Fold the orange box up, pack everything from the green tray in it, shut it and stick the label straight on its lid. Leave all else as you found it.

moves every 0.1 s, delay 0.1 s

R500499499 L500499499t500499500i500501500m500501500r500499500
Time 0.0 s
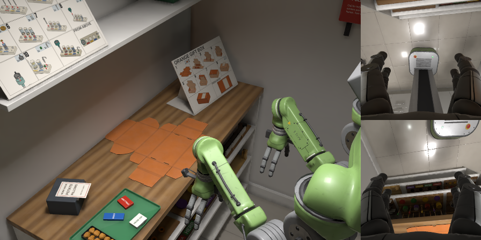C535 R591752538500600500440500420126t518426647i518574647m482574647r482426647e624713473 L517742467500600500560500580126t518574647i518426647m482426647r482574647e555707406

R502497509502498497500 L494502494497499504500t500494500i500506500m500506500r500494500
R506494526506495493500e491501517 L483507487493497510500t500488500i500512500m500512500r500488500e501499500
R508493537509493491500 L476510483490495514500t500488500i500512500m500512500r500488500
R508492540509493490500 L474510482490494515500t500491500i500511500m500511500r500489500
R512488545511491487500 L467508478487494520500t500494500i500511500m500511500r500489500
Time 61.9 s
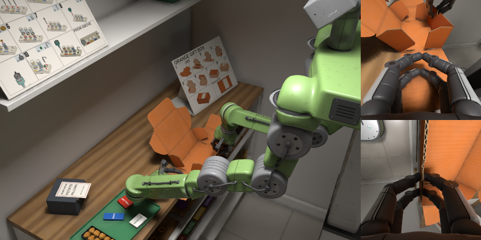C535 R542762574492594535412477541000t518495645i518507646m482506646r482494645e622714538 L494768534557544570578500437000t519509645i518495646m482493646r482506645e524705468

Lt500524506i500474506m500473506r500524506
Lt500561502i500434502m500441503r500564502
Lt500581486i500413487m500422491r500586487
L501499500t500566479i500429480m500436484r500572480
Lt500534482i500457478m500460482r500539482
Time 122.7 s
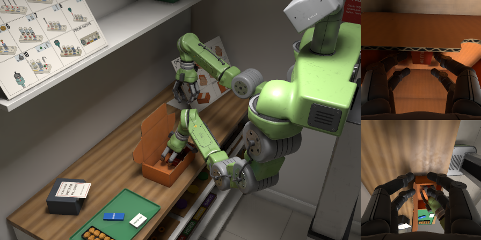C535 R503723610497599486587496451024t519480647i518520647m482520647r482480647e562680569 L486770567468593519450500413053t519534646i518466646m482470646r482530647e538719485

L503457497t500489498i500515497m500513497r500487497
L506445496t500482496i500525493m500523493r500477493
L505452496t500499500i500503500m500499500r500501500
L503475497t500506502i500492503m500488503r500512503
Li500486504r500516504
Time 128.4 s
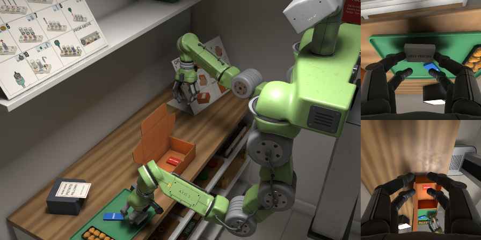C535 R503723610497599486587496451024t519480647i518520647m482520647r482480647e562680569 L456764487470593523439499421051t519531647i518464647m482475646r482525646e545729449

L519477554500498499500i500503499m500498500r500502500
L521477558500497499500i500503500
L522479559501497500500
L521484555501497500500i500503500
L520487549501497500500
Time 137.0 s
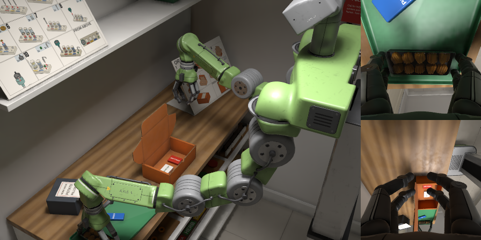C535 R503723610497599486587496451024t519480647i518520647m482520647r482480647e562680569 L427772461499600499582500443126t519574646i518425646m482425646r482575646e505710452

hold
Lt500493500i500504500m500505500r500495500
hold
Lt500494500i500506500m500505500r500495500
Lt500500501i500502501m500501501r500499501
Lt500497503i500507503m500507503r500494503
Lt500492503i500513504m500513504r500487504
Lt500490503i500515504m500516504r500484504
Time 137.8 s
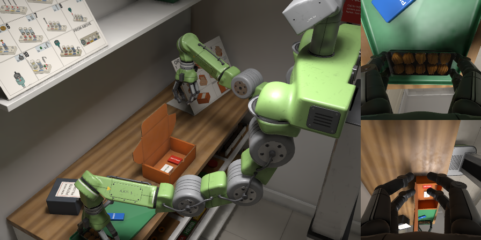C535 R503723610497599486587496451024t519480647i518520647m482520647r482480647e562680569 L427772461499600499582500443124t519569647i518430647m482430647r482570647e505710452

Lt500490502m500514503r500485503
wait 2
Lm500514503
hold
L502493500
L502482501500501500500
L507477508501508500500
L516481520501520500500
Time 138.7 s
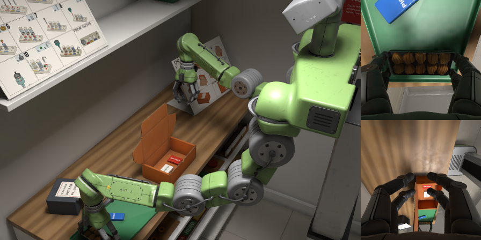C535 R503723610497599486587496451024t519480647i518520647m482520647r482480647e562680569 L427768462499600499582500442121t519568647i518431647m482431647r482568647e505709452

L525485532501529500500
L530484541501531500500
L533483546500530500500
L535483550500529499500e517502517
L536484552500527499500e514501518
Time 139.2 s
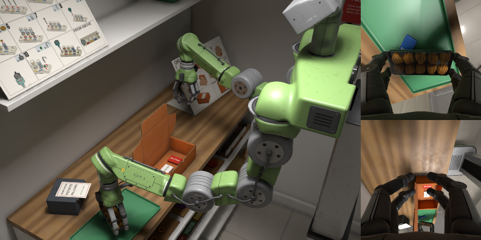C535 R503723610497599486587496451024t519480647i518520647m482520647r482480647e562680569 L440759479499600501546501411121t519568647i518431647m482431647r482568647e514710457

L536486552500525499500
L536488551500523499500
L535490550500521500500
L533491547501518500500
L530493543501515499500
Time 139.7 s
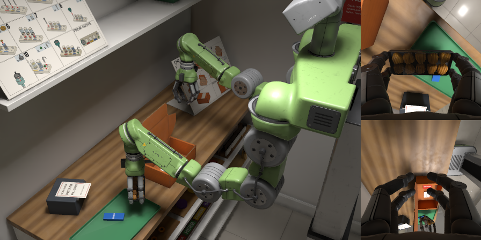C535 R503723610497599486587496451024t519480647i518520647m482520647r482480647e562680569 L459752507499600500501500400121t519568647i518431647m482431647r482568647e522710467

L528495540500514499500
L526495538500513500500
Re499499501 L525496537500513500500e503499519
L526498537500513500500
L526498539500512500500
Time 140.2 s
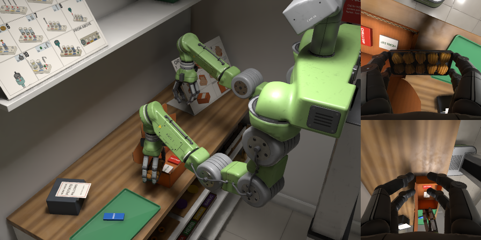C535 R503723610497599486587496451024t519480647i518520647m482520647r482480647e562680569 L473750530499600500475500403121t519568647i518431647m482431647r482568647e526708476

L526498539501512500500
L528500540500512500500
L529500542500513500500
L523500534501510500500
L511499515501505500500
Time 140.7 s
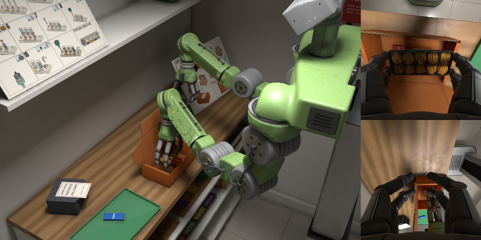C535 R503723610497599486587496451024t519480647i518520647m482520647r482480647e562679569 L488750552499600499453498412121t519568647i518431647m482431647r482568647e529705489

L503499502
L500499497
hold
hold
hold
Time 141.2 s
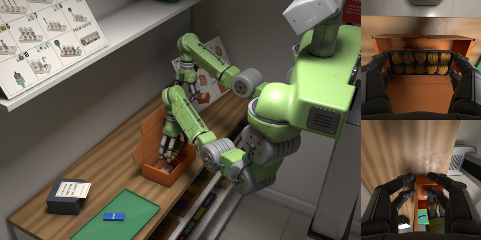C535 R503723610497599486587496451024t519480647i518520647m482520647r482480647e562679569 L490750557499600500449499414121t519568647i518431647m482431647r482568647e529704491

L500499498
L499499498
hold
hold
hold
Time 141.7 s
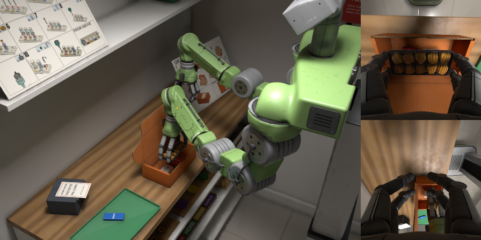C535 R503723610497599486587496451024t519480647i518520647m482520647r482480647e562679569 L490750557499600500449499414121t519568647i518431647m482431647r482568647e529704491

L498517498500500499500
L495534499
L494536499
L496529499501500500500
L498522498
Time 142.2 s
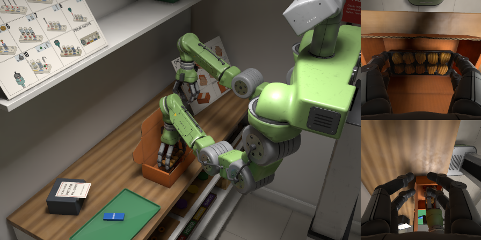C535 R503723610497599486587496451024t519480647i518520647m482520647r482480647e562679569 L488761556500600499449499414121t519568647i518431647m482431647r482568647e528708491

L500516497
L501508498
hold
hold
hold
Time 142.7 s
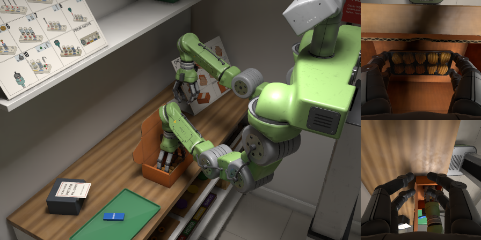C535 R503723610497599486587496451024t519480647i518520647m482520647r482480647e562679569 L488769556500600500449500414121t519568647i518431647m482431647r482568647e528710490

Lt500494502i500511503m500511503r500490503
Lt500498500i500504501m500504501r500497501
Lt500501500i500499500m500499500r500501500
Lt500501500i500498500m500498500r500501500
Lt500502500i500498500m500498500r500501500
Li500498500m500498500r500502500
hold
Lt500502500
hold
Lr500501500
L500497498m500499500
L501485498
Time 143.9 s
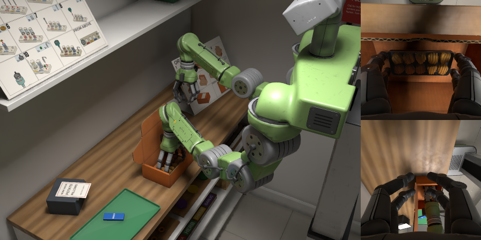C535 R503723610497599486587496451024t519480647i518520647m482520647r482480647e562679569 L488769556500600500449500414126t519573647i518427647m482427647r482573647e528710490

L502470498
L504457497
L506452495e499484502
L504468496e498489502
L502489498e498495502
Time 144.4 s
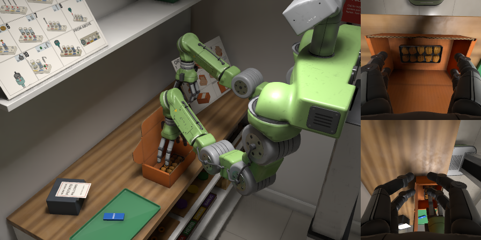C535 R503723610497599486587496451024t519480647i518520647m482520647r482480647e562679569 L489750556499600501449500414126t519573647i518427647m482426647r482574647e529705490

Le498498503
hold
L499499497t500497500i500503500m500503500r500498500
L495499490500499501500t500492500i500508500m500508500r500492500
L490499484501498501500t500489500i500512500m500512500r500489500
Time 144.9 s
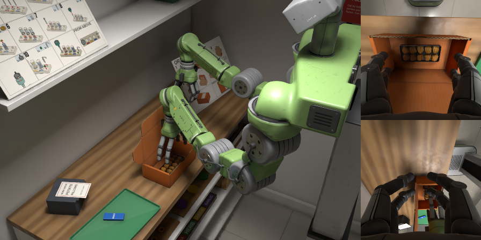C535 R503723610497599486587496451024t519480647i518520647m482520647r482480647e562679569 L488750554499600500449500414123t519570647i518430647m482430647r482571647e529704490

L488500481501498501500t500490500i500511500m500511500r500489500
L488500481500498502500t500492499i500511499m500511499r500490499
L487500481500497502500t500494500i500511500m500511500r500490500
L487499481t500495500i500511500m500511500r500490500
L487499481501498502500t500494500i500512500m500512500r500489500
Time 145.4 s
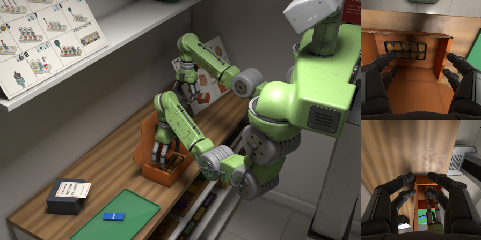C535 R503723610497599486587496451024t519480647i518520647m482520647r482480647e562679569 L482750545497600501453499412095t519557647i518446647m482446647r482555647e528707485

L487500480501498502500t500493500i500512500m500512500r500489500
L486500479500497502500t500492500i500512500m500512500r500489500
L485499479500497502500t500492500i500512500m500512500r500489500
L485500479500497502500t500492500i500512500m500512500r500488500
L485500479500497502500t500491500i500511500m500512500r500488500
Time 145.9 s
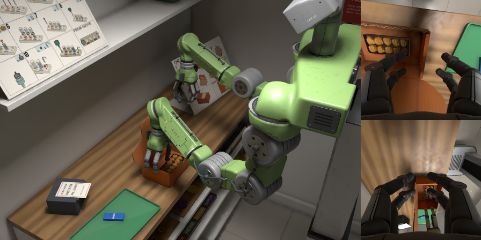C535 R503723610497599486587496451024t519480647i518520647m482520647r482480647e562679569 L474750535494600502457499410067t519546647i518463647m482463647r482539647e527709479

L486500480501498502500t500491500i500505500m500505500r500489500
L486499481501498503500t500488500i500505500m500505500r500494500
L487499482500497502500t500488500r500496500
L488500483500497502500t500496499i500508498m500509498r500493498
L488499484500498502500t500488497i500521494m500521494r500479494
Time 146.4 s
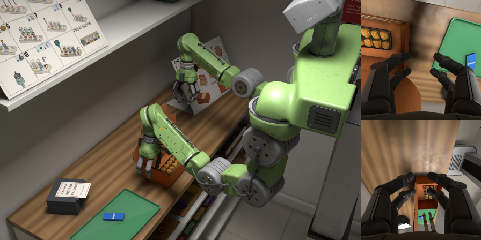C535 R503723610497599486587496451024t519480647i518520647m482520647r482480647e562679569 L466750525490599502462498408042t519530647i518473647m482472647r482528647e526711474

L489499484500498502500t500498499i500502499m500502499r500497499
L489499484501497502500t500498501i500494502m500494502r500505502
L488500484501497502500i500488503m500488503r500511503
L488500484500498502500
L488499484500498502500r500503500
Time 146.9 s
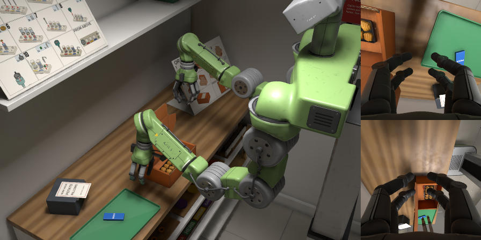C535 R503723610497599486587496451024t519480647i518520647m482520647r482480647e562679569 L459750517487599503466498406036t519527647i518475646m482475646r482525647e525713470

L488499484501497503500
L487499484501496503500
L486499483501497502500
L485499482500497503500
L485499482500496503500
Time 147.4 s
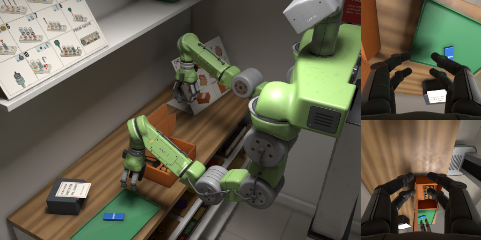C535 R503723610497599486587496451024t519480647i518520647m482520647r482480647e562679569 L452750508482598503471498404038t519527647i518473646m482473647r482527647e524714467

L484499482501495503500
L483498481501495504500
L483498481501495504500
L483499481501494505500
L483499481501494505500
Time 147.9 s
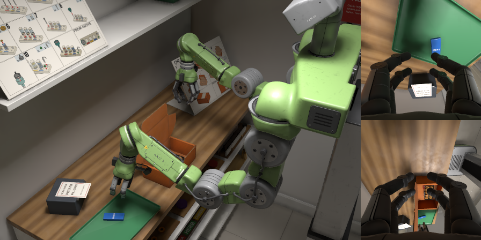C535 R503723610497599486587496451024t519480647i518520647m482520647r482480647e562679569 L442749499476597503480498402038t519527647i518473646m482473647r482527647e522715463

L483498481501493505500
L482498482502492506500
L483499484502491507500
L486498487502491507500
L492498493501494505500
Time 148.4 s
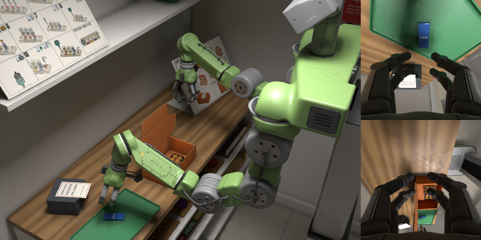C535 R503723610497599486587496451024t519480647i518520647m482520647r482480647e562679569 L432749489466594501495500400038t519527647i518473646m482473647r482527647e521716460

L498499497
hold
hold
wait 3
L502499500
hold
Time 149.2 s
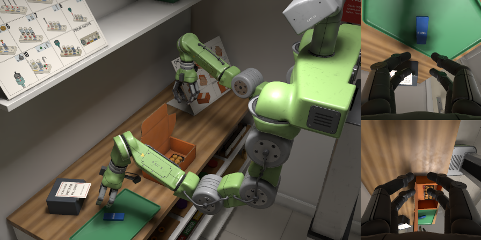C535 R503723610497599486587496451024t519480647i518520647m482520647r482480647e562679569 L430749488463593500499500400038t519527647i518473646m482473647r482527647e521717460

hold
hold
L501520499
L501539498500501500500
L501542497
L501534498
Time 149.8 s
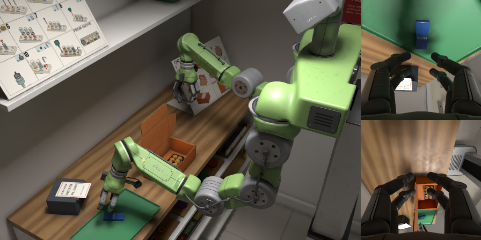C535 R503723610497599486587496451024t519480647i518520647m482520647r482480647e562679569 L431757488463593500498500400038t519527647i518473646m482473647r482527647e523719459

L501526499501500501500
L501519499
L501510499
hold
hold
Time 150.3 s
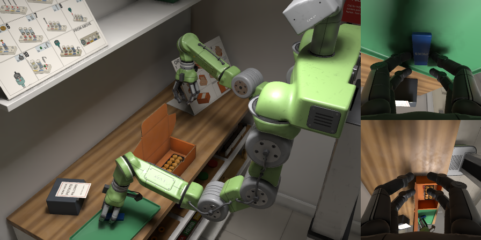C535 R503723610497599486587496451024t519480647i518520647m482520647r482480647e562679569 L431770488462593501498500400038t519527647i518473646m482473647r482527647e525723458

hold
Lt500497500i500502500m500503500r500497500
Lt500495500i500505500m500505500r500495500
hold
Lt500495500i500505500m500505500r500495500
Lt500495500i500504500m500504500r500496500
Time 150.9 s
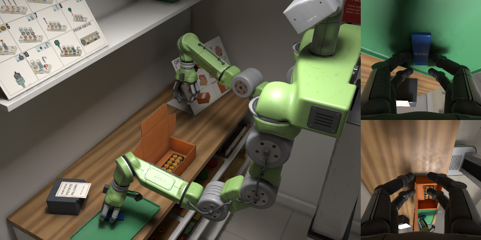C535 R503723610497599486587496451024t519480647i518520647m482520647r482480647e562679569 L431770488462593501498500400032t518524647i518476646m482477647r482523647e525722458

Lt500497499i500503499m500503499r500496499
Lt500494498i500508498m500508498r500492498
Lt500491497i500513496m500512496r500488496
Lt500491497i500513496
Lt500490497i500514496m500508497r500492497
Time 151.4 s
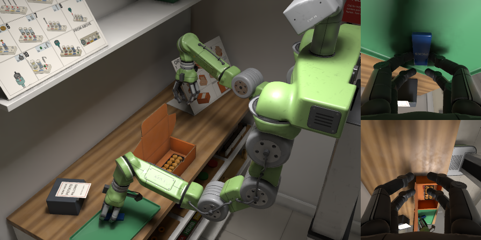C535 R503723610497599486587496451024t519480647i518520647m482520647r482480647e562679569 L431770488462593501498500400026t518521646i518479646m482485645r482514645e525723458

hold
Lt500490497
L502499499m500501500
L502489500
L504478503500502500500t501492498i500511497m500498501r500502501
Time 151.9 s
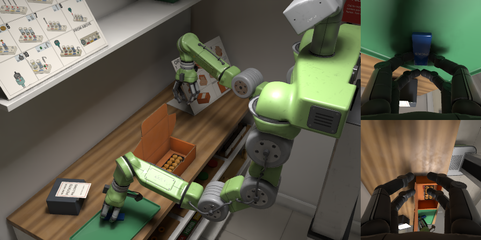C535 R503723610497599486587496451024t519480647i518520647m482520647r482480647e562679569 L431769488463593501498500400025t518521646i518479646m482492642r482507642e525723458

L512475514500506500500t501495499i500506498m500494502r500506502
L522479527499510499500t500496499i500505499m500493503r500507503
L531479538499512499500
L536478544500513499500i500506499m500497501
L537480545500512499500t500495499i500508498m500500499r500499500
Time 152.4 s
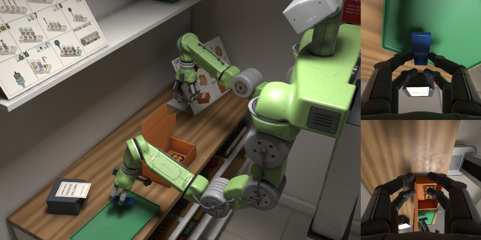C535 R503723610497599486587496451024t519480647i518520647m482520647r482480647e562679569 L441757501464593506482499402026t518521647i518479647m482486645r482514645e528721460

L536482543500511499500t500494498i500509497m500502499r500498499
L533486539500509499500t500493498i500510497m500503499r500497499
L530488536501508499500t500492498i500511497m500503500r500497499
L529491534501507499500t500494498i500509497m500501500r500499500
L529493534501506500500t500493498
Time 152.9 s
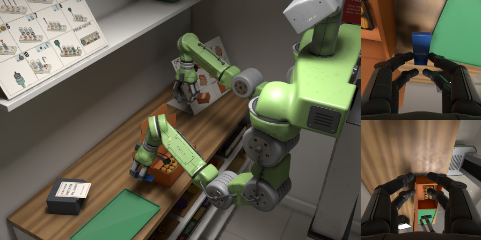C535 R503723610497599486587496451024t519480647i518520647m482520647r482480647e562679569 L459749523466593512465500406026t518520647i518479647m482489644r482511644e533719466

L529493534500506500500t500496499i500506498m500497501r500503501
L530495535500506500500
L532497538501506500500i500505499m500497501r500504501
L533499540501506500500t500497499m500497501
L535501542501507500500
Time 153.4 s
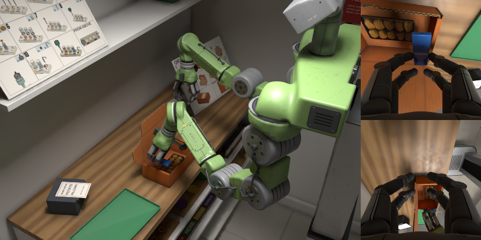C535 R503723610497599486587496451024t519480647i518520647m482520647r482480647e562679569 L475747544467593516455499411026t518521647i518478647m482486645r482514645e536716473

L534503540501506500500t500496499i500507498m500499500r500500501
L522502525501504500500t500495499m500501500r500499500
hold
hold
hold
